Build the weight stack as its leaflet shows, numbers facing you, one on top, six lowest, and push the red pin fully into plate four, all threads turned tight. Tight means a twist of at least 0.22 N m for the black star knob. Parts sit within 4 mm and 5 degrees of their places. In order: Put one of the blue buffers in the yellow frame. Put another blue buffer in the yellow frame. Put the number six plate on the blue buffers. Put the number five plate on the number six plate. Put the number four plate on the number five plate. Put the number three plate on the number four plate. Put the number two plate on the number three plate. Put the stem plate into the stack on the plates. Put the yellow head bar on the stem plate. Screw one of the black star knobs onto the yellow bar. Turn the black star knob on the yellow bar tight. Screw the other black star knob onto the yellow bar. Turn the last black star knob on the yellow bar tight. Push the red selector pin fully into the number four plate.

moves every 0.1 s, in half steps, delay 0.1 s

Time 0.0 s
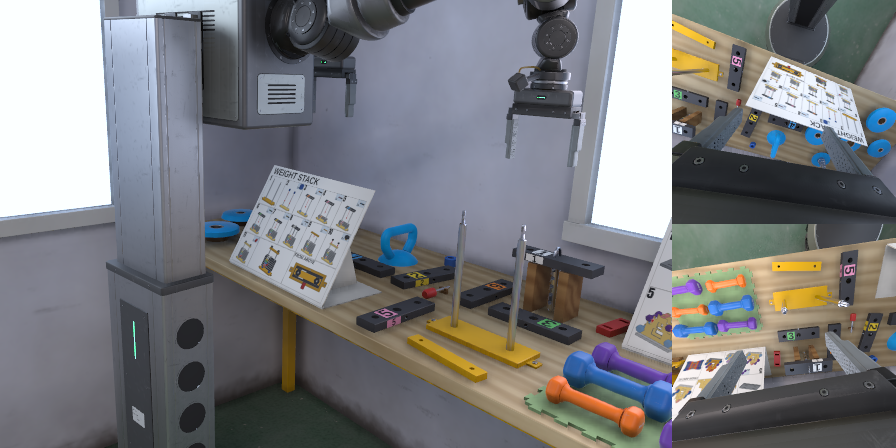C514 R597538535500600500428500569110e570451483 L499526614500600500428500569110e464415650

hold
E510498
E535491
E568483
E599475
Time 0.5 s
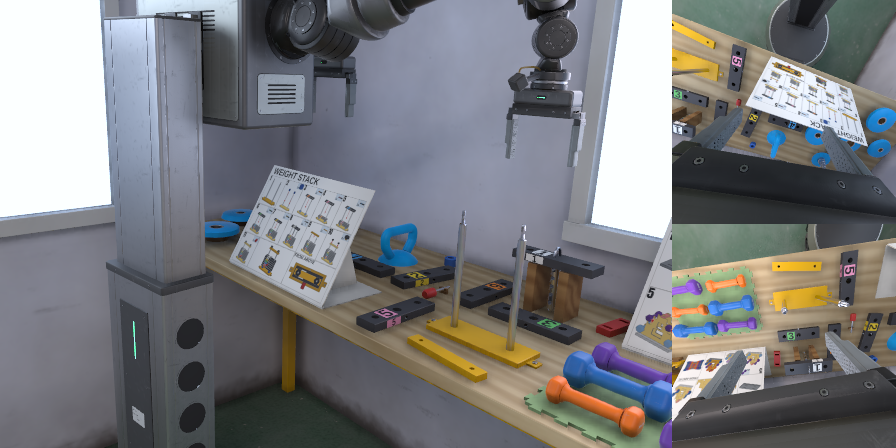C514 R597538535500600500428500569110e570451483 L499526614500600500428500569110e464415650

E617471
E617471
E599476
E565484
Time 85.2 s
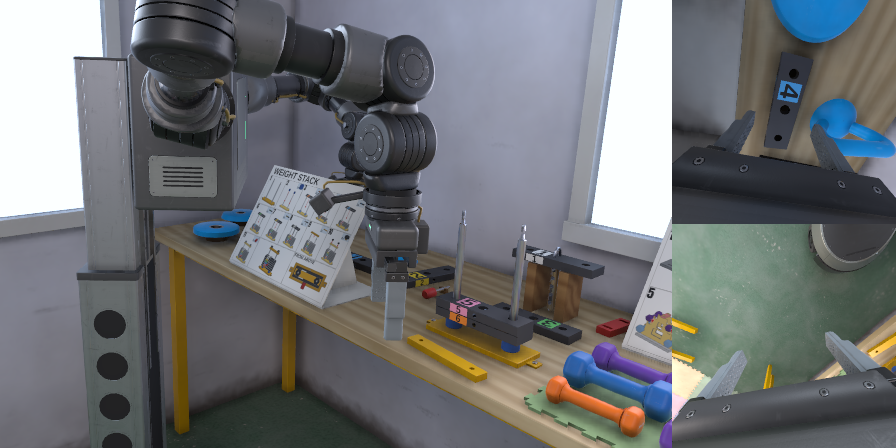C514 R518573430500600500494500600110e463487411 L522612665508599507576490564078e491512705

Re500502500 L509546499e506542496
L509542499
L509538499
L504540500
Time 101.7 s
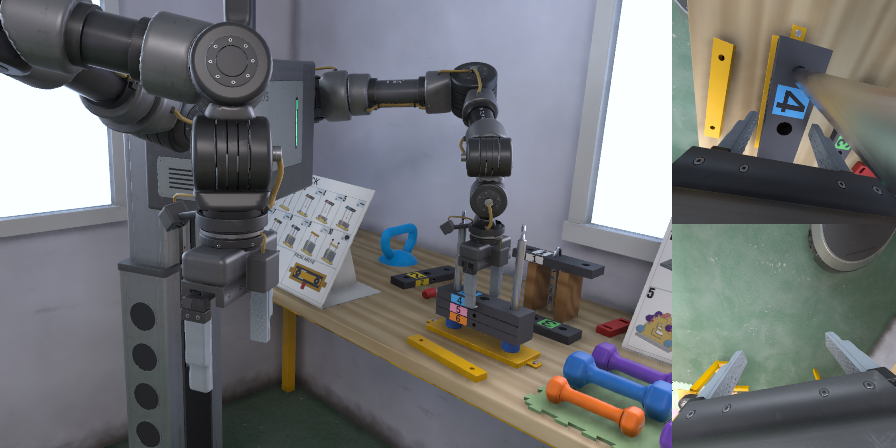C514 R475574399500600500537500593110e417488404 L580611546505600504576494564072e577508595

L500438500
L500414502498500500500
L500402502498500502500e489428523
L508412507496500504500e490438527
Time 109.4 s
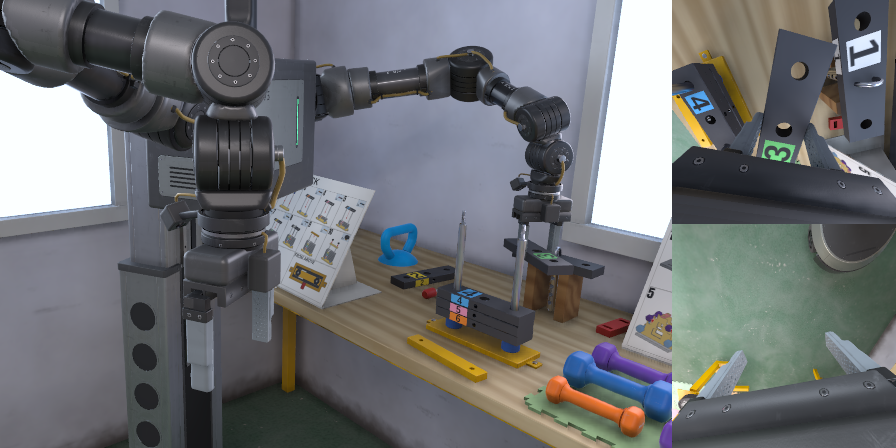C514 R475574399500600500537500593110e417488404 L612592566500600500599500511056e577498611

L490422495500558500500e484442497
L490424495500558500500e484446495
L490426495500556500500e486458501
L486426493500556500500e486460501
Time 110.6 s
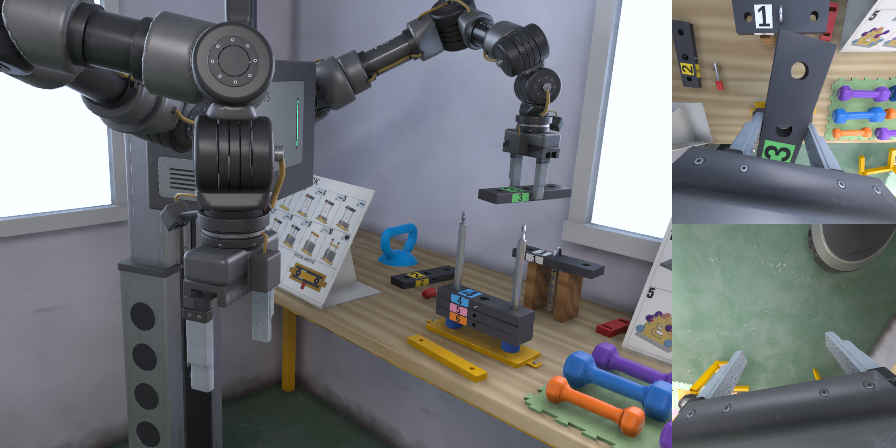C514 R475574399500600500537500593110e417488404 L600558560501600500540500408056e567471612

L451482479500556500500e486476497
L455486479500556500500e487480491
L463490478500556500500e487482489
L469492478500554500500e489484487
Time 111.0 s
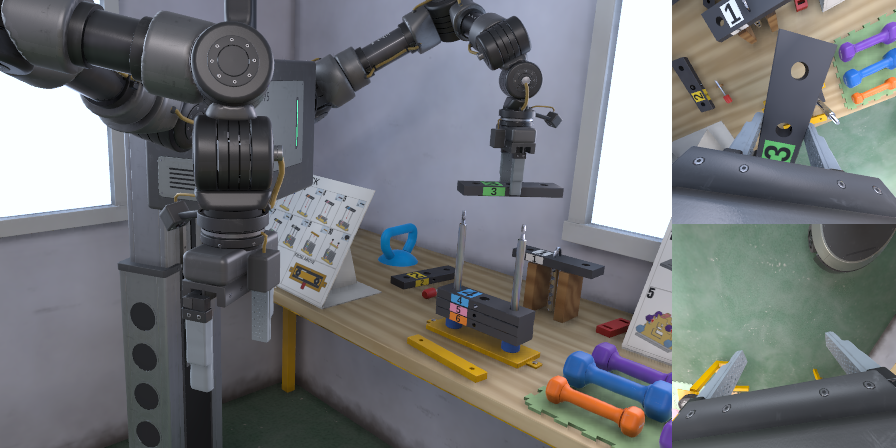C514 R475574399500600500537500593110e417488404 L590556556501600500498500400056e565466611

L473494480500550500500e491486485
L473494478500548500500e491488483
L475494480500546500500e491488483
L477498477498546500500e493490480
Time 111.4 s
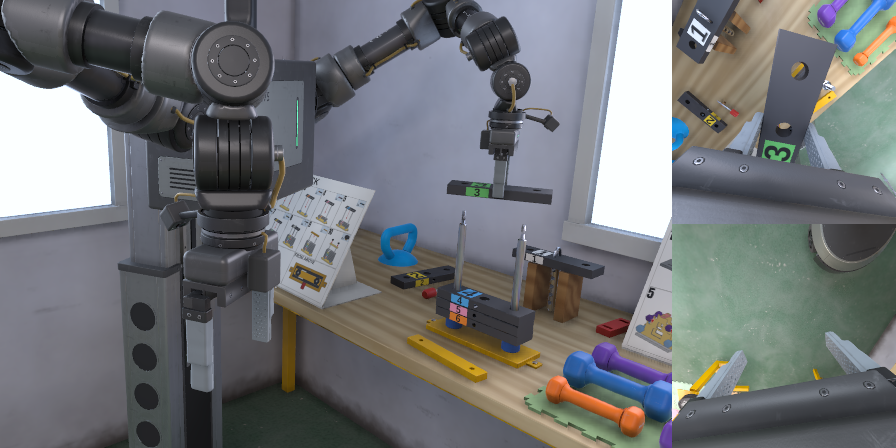C514 R475574399500600500537500593110e417488404 L584557552501600500461500408056e563464607

L481500479498542500500e495494480
L485504483500536500500e497500482
L491508487500528498500e501506484
L497512488500522498500e509514489
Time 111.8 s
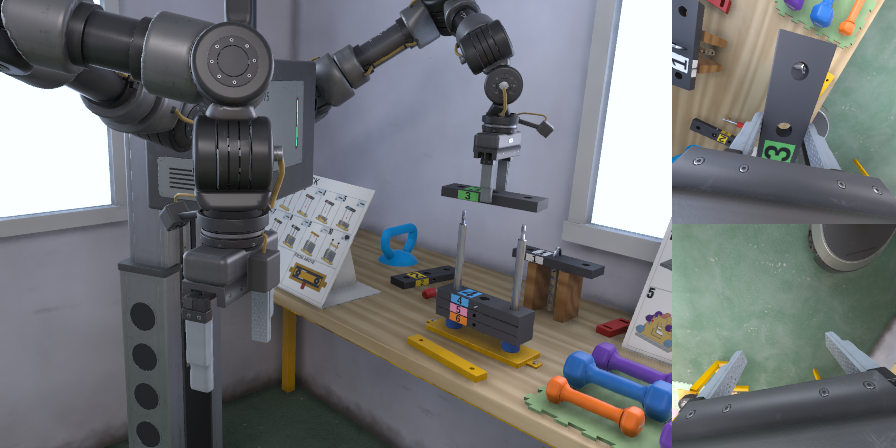C514 R475574399500600500537500593110e417488404 L580559547500600500434500425056e562464603

L500516494500516500500e516524495
L500518496500510500500e514524495
L500520500500504500500e510520495
L498518500e508514496
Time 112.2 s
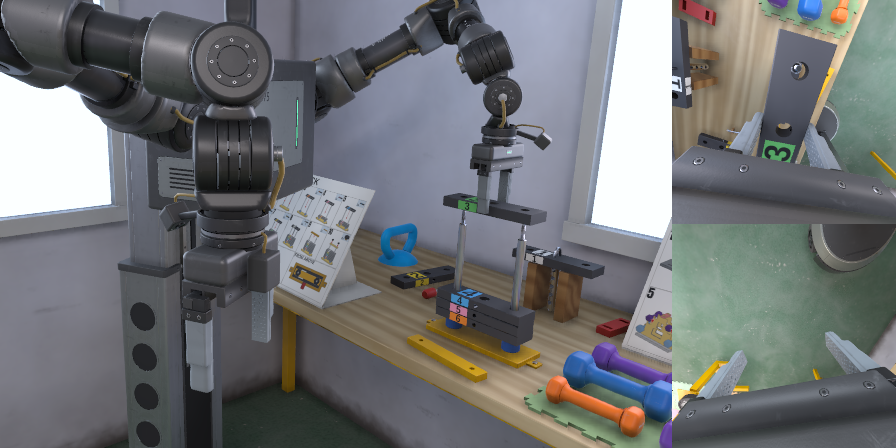C514 R475574399500600500537500593110e417488404 L580565545501600500425500434056e565469602

L496516500e506510496
L496510500e504508496
L498502500e502504498
L498496502
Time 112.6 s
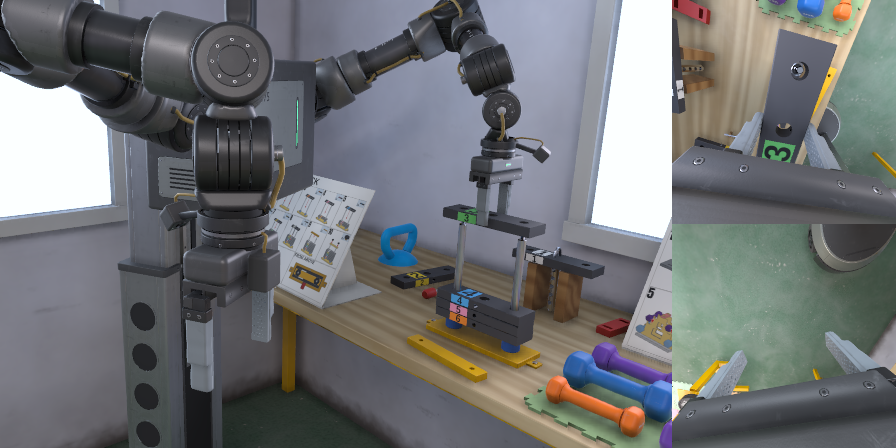C514 R475574399500600500537500593110e417488404 L581570545501600500425500434056e567472601

hold
L496490500500502500500
L496490500
hold
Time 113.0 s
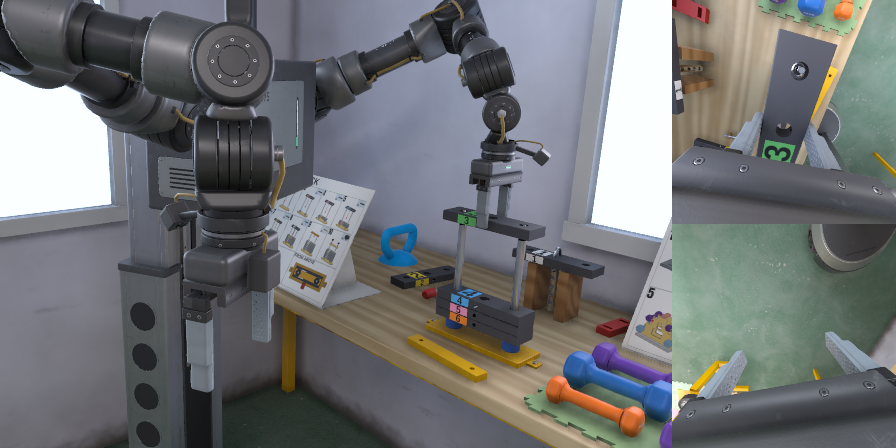C514 R475574399500600500537500593110e417488404 L581571545501600500424500435056e568473601

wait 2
L498492500
L498496500e500500498
L498504498e502504496
L498512498498500500500e504510496
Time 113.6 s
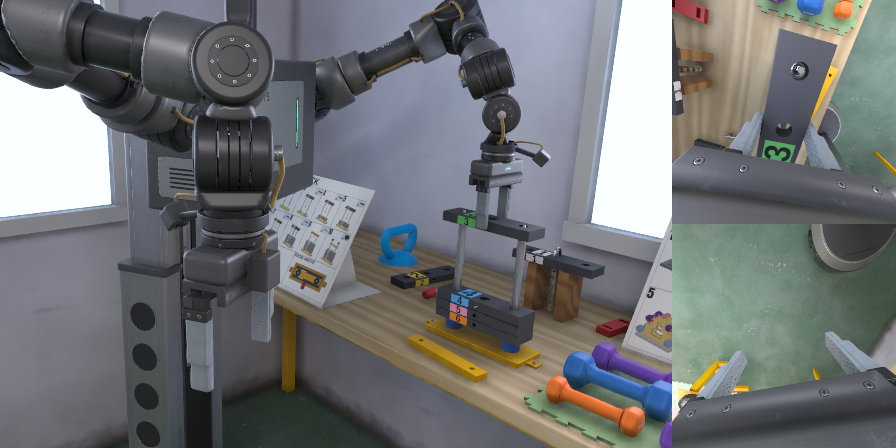C514 R475573399500600500537500593110e417488404 L581572545501600500424500435056e568474600

L498528500e508520494
L498544502e514532493
L498560502498500502500e526560500
L498570500494500506500e531576510
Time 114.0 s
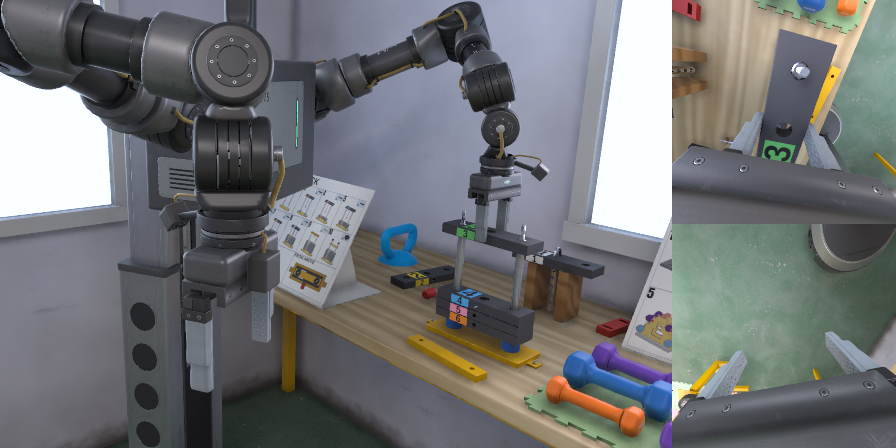C514 R475574399500600500537500593110e417488404 L581580545501600499424500435056e570479599

L498578502493500508500e524572507
L496576500494500506500e518564501
L496566500e514556495
L496554502e507542490
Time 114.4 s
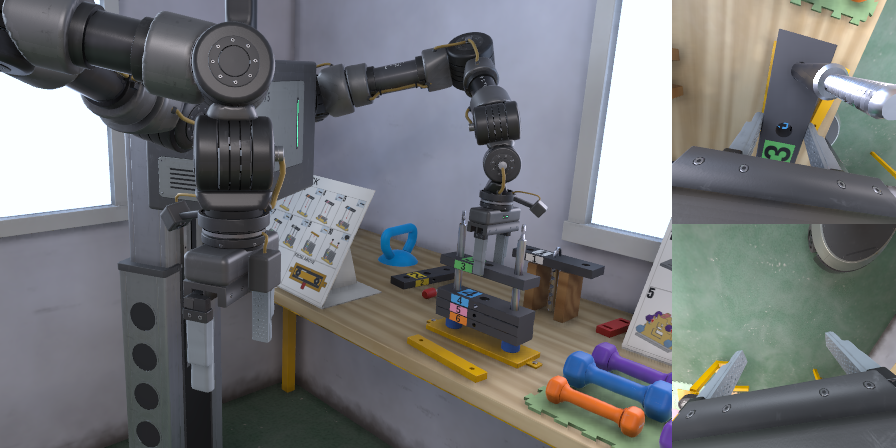C514 R475574399500600500537500593110e417488404 L581598545496600495424494435056e576495600

L498534500e504524492
L498516500498500500500e502514498
L498500500e500504498
Le500498498
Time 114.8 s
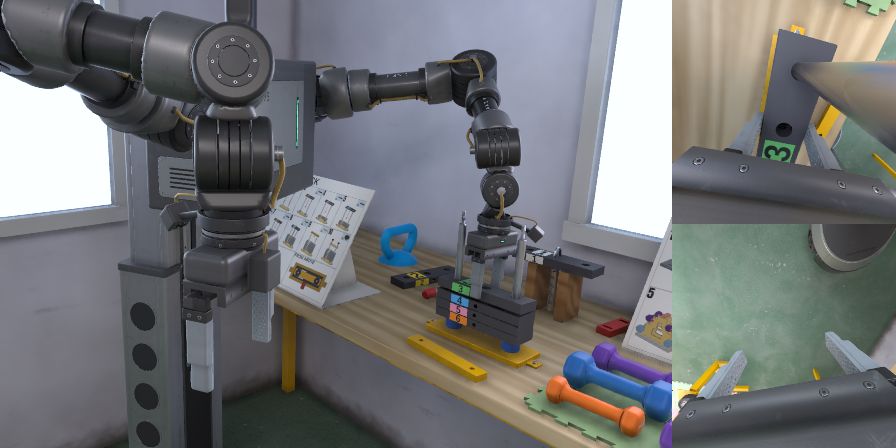C514 R475574399500600500537500593110e417488404 L581608545495600495424493435056e577502599

hold
L498492500
hold
hold
L498490500500500500500
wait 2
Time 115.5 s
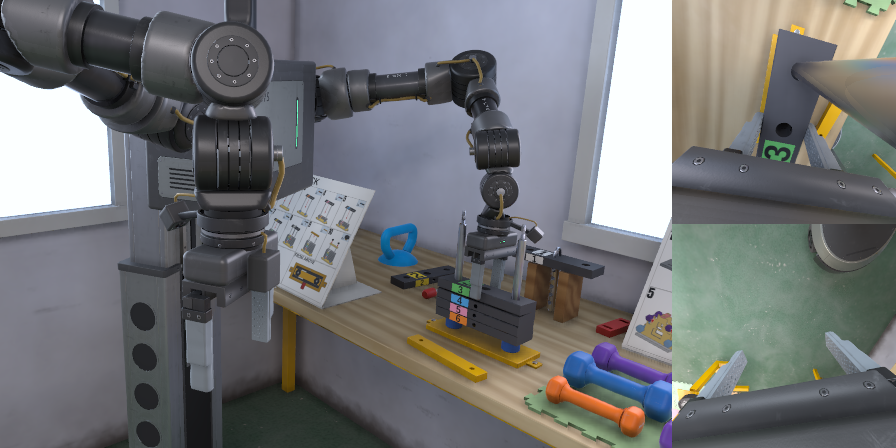C514 R475574399500600500537500593110e417488404 L581608545496600495424493435056e577502599

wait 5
L498498500500500500516
hold
hold
hold
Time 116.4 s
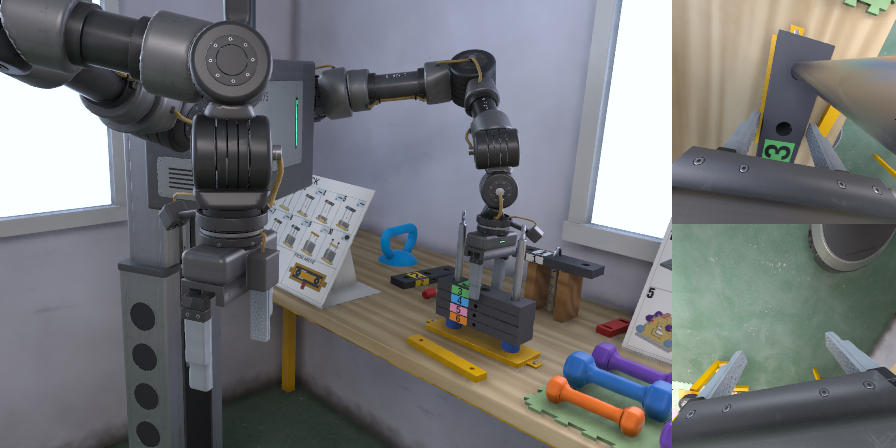C514 R475573399500600500537500593110e417488404 L580608545496600495424494435071e577502598

L500500502
L500492502
L500476502
L498448500
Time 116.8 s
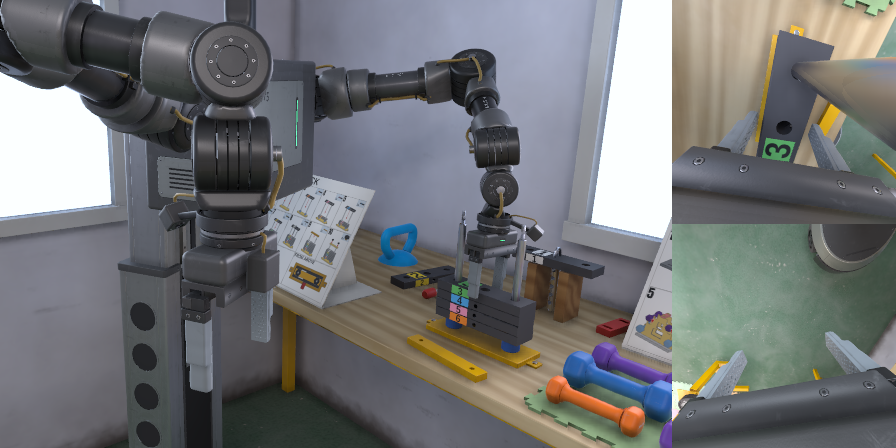C514 R475574399500600500537500593110e417488404 L581607545496600495424493435072e577502599

L498424500500498500500
L500404502504496496500
L500394504506490494500
L498394508508478494500e474422506
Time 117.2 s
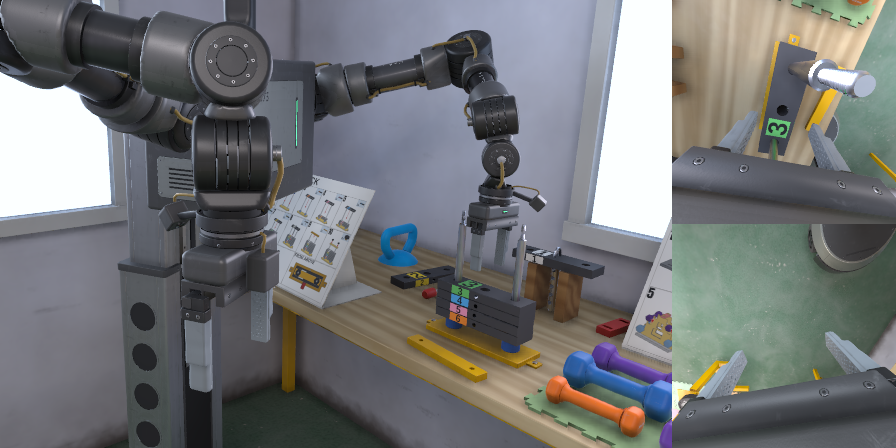C514 R475573399500600500537500593110e417488404 L581590545498600496425496434072e575492601

L495406516506464496500e475432514
L496416528504450500500
L494430538502442502503
L493440551500440502500
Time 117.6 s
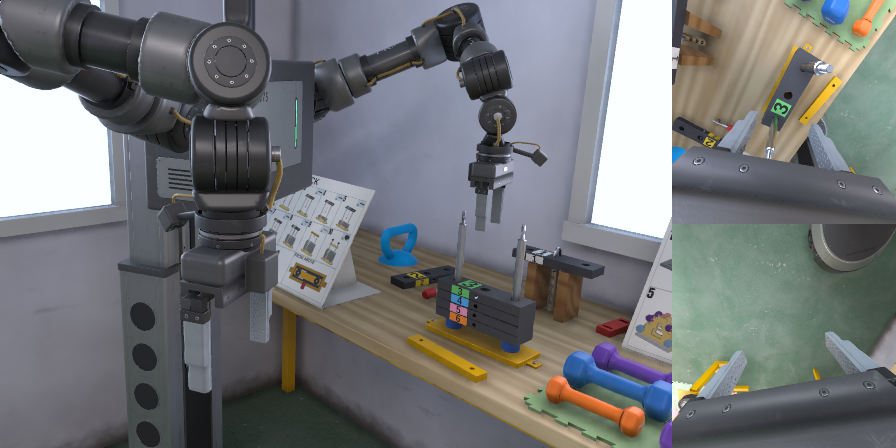C514 R475574398500600500537500593110e417488404 L580571549501600499447500415072e570478605

L490452561500442500500
L488466573500440500500
L485478581502440502500
L486492591500442502500e485498585
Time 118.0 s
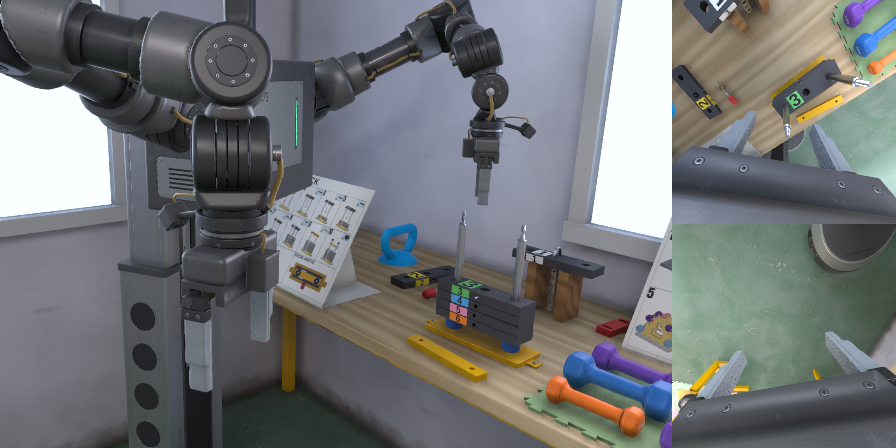C514 R475574399500600500537500593110e417488404 L578562563501600499488499401075e568473619

L486506597500446500500
L484520599500452500503
L482532601500456502500
L484540597502462502500
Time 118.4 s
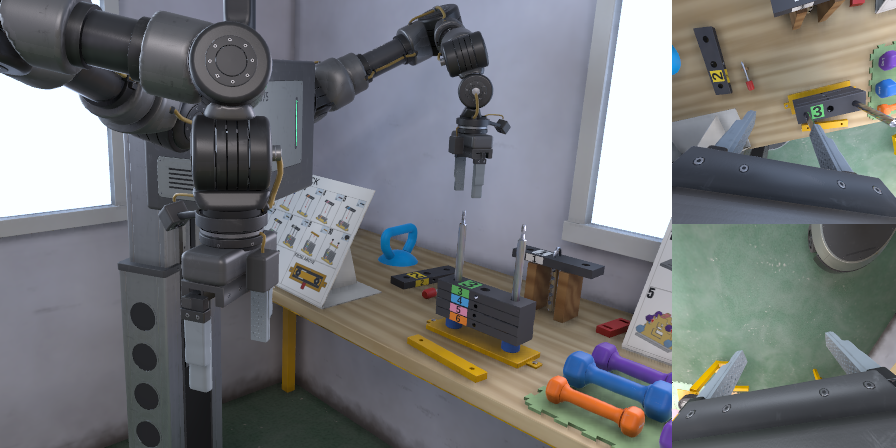C514 R475573399500600500537500593110e417488404 L575564583501600499526499403078e565475639

L486546593502466500500
L485554587500474500500e477544578
L485562583500480500500e476548574
L487570579500486500500e478554565
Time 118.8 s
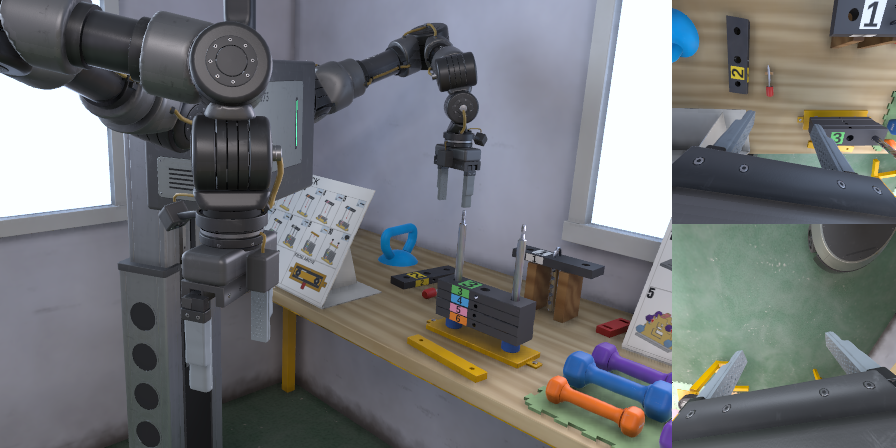C514 R475574399500600500537500593110e417488404 L572574602500600499547499412078e561484657

L487576577500490500500
L488584573
L490586567502498500500
L490584563
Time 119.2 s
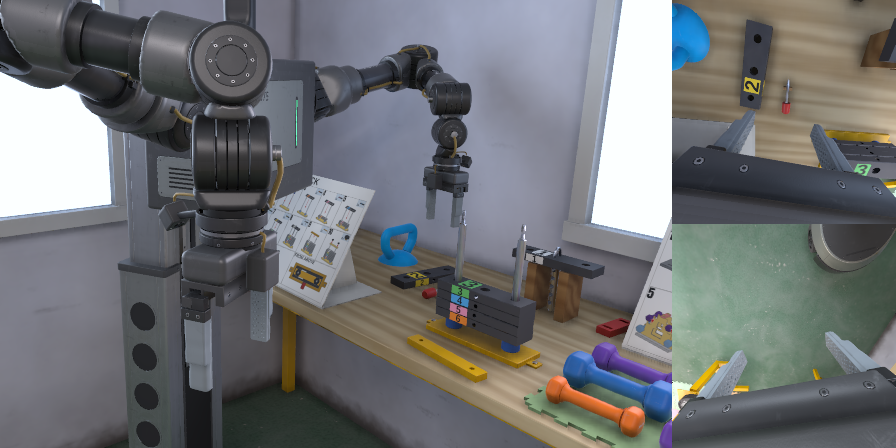C514 R475573399500600500537500593110e417488404 L570591618500600499553499415078e557496671

L490578561500500500500e467566548
L490576559e461574548
L491570555
L493562549
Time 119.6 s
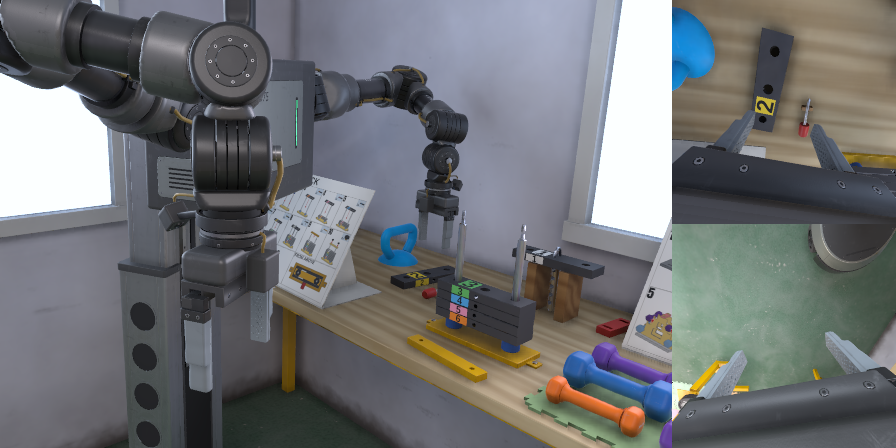C514 R475574399500600500537500593110e417488404 L568608631500600500553500415078e550511681

L494550538e477530523
L496538528e481524517
Re500500500 L495526520e485520511
L497516512e490514505
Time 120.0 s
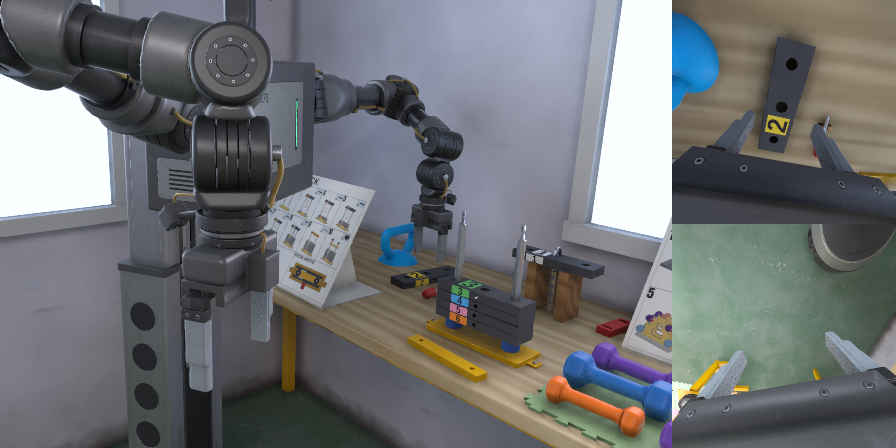C514 R475574399500600500537500593110e417488404 L567618638500600500553500415078e545518686

L498510508e494510502
Le494506504
hold
hold
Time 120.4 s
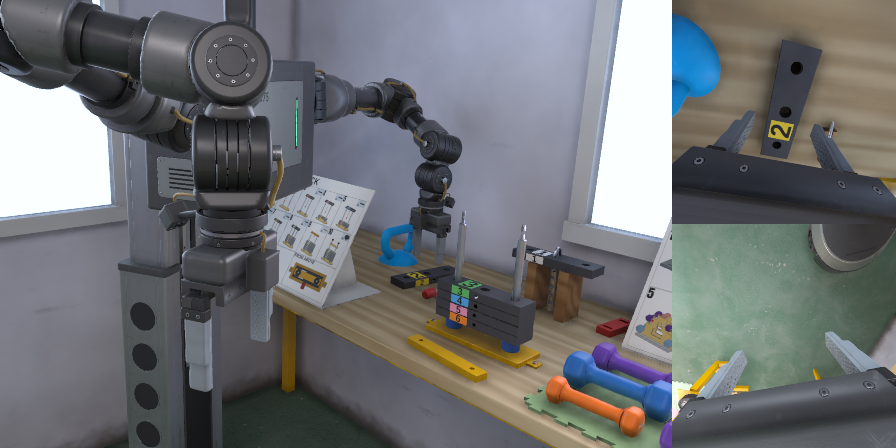C514 R475573399500600500537500593110e417488404 L567620640500600500553500415078e543520687

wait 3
L502502500
hold
hold
L500502500
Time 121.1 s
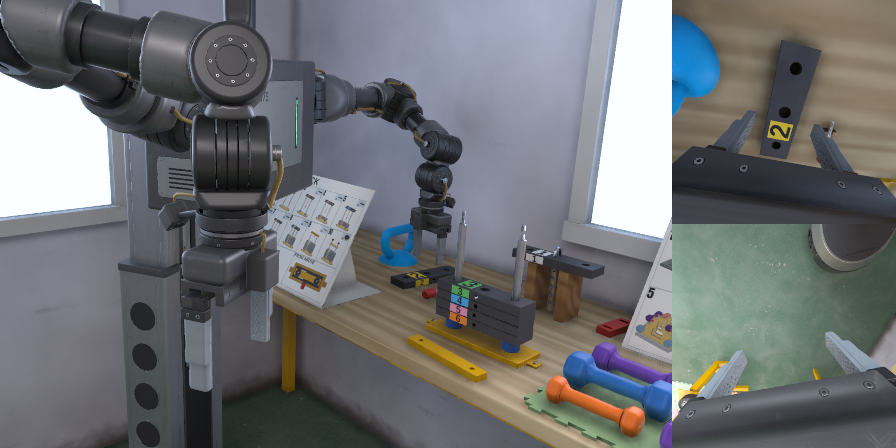C514 R475573399500600500537500593110e417488404 L567620640500600500553500415078e544520687

L500508500
L502516500
L502528500
L502540500
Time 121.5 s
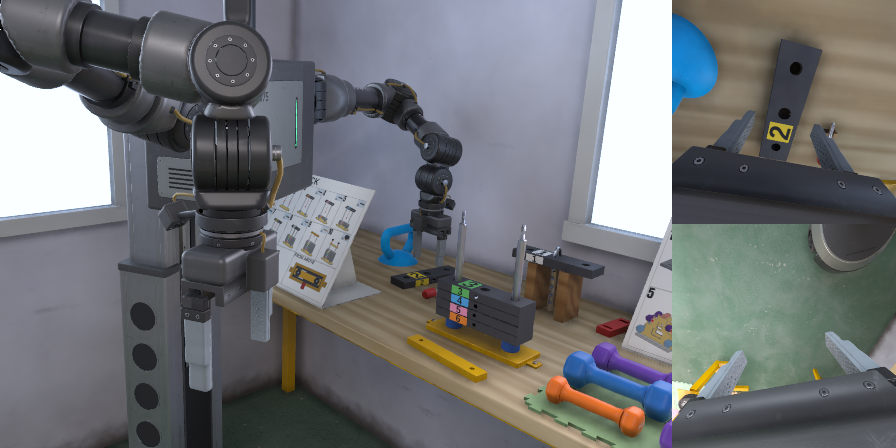C514 R475573399500600500537500593110e417488404 L567622640500600500553500415078e544521687

L502546500
L502544500
L500532500
L500520500500500500460
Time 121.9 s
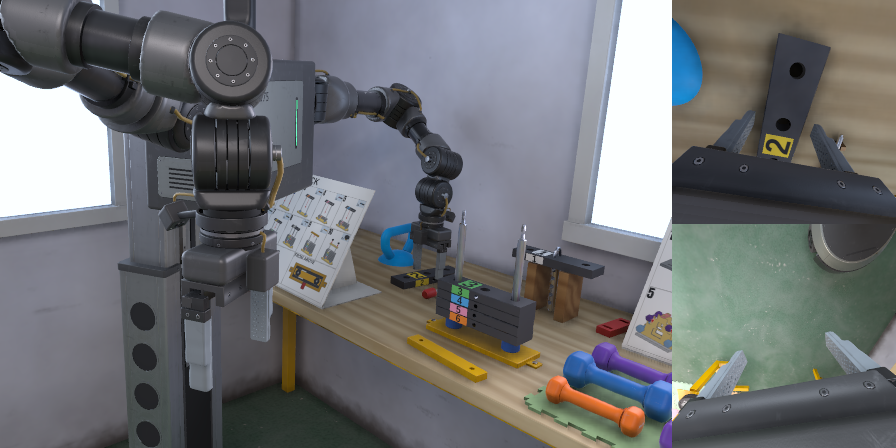C514 R475573399500600500537500593110e417488404 L568631640500600500553500415078e547524684

L500510500500500500460
L500504500500500500460
L500502500500500500460
L500500500500500500460
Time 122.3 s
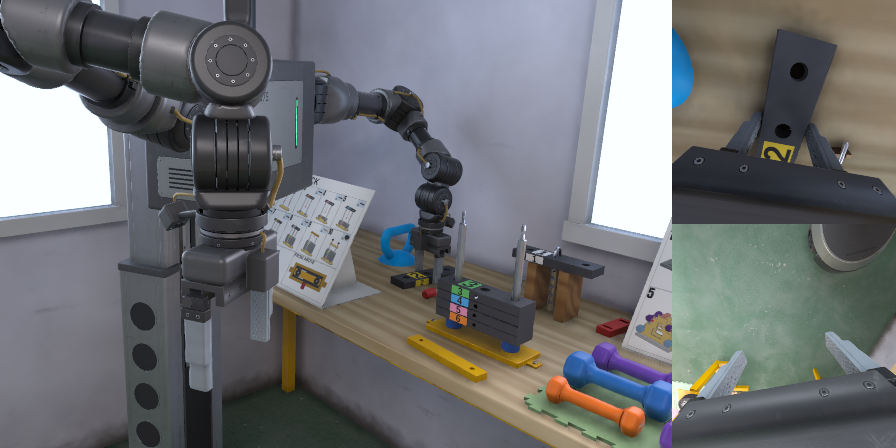C514 R475573399500600500537500593110e417488404 L568633640500600500553500415056e548525683

L500500500500500500490
L500500500500500500490
L500494500500500500490
L500488500
L500474500
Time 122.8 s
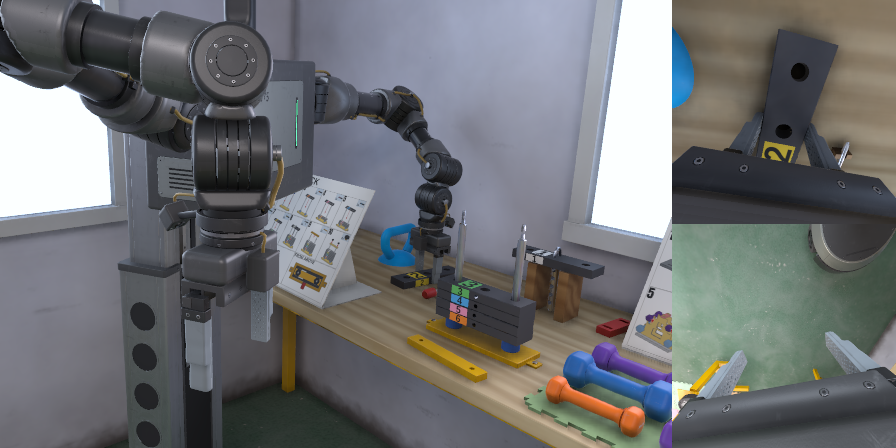C514 R475573399500600500537500593110e417488404 L568633640500600500553500415056e548525683

L500458498
L500440496
L498422496
L500420498
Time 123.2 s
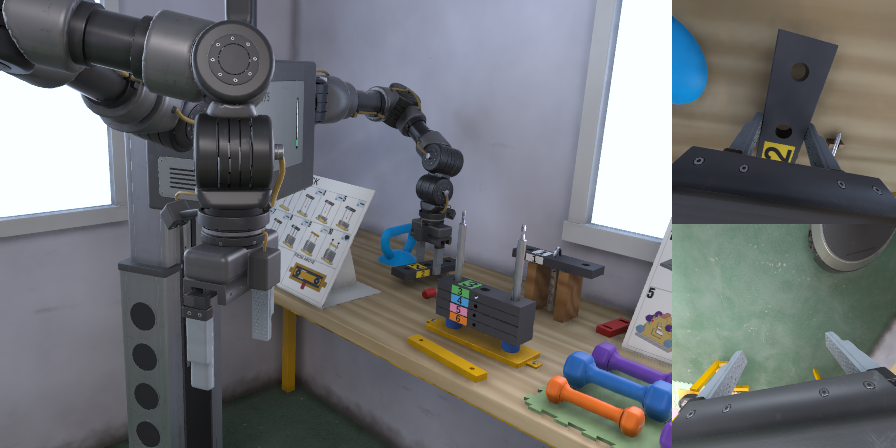C514 R475573399500600500537500593110e417488404 L568626640500600500553500415056e546523685

L500426498
L500442500
L500456498
L498470498e498490504
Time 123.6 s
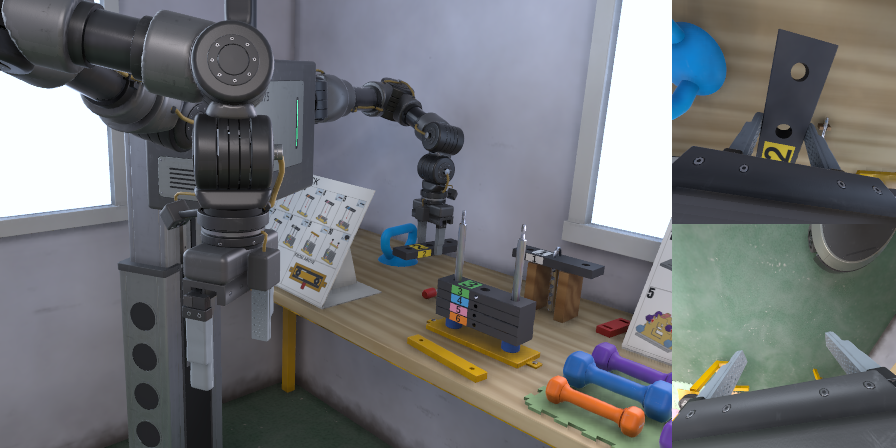C514 R475573399500600500537500593110e417488404 L568613640500600500553500415056e542519688

L498480498e500492502
Le500496502
hold
hold
